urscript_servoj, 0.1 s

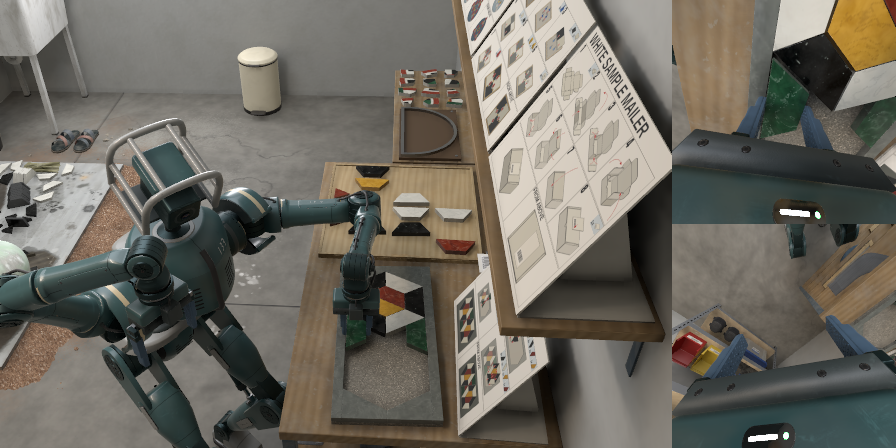R joints -6 137 44 97 -36 108 -142, 320 -266 1161, 0 0 -100, 0 100 0, 110. L joints 91 44 -80 106 94 -101 7, 441 178 884, -1 0 -100, 83 56 0, 48. Torso joints 254. Base. Camera 1140 -765 2130, -49 62 -61, 79 61 -3
servoj([-0.1133, 2.3941, 0.7697, 1.6867, -0.6321, 1.8771, -2.4802]) # right
rq_move(0) # right
servoj([1.5941, 0.7643, -1.3974, 1.8420, 1.6441, -1.7556, 0.1149]) # left
rq_move(143) # left
set_torso([0.254])
set_base([0.000, 0.000, 0.0000])

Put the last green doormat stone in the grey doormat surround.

servoj([1.5880, 0.7692, -1.3993, 1.8474, 1.6386, -1.7499, 0.1144]) # left
rq_move(165) # left
set_base([0.000, 0.000, 0.0001])
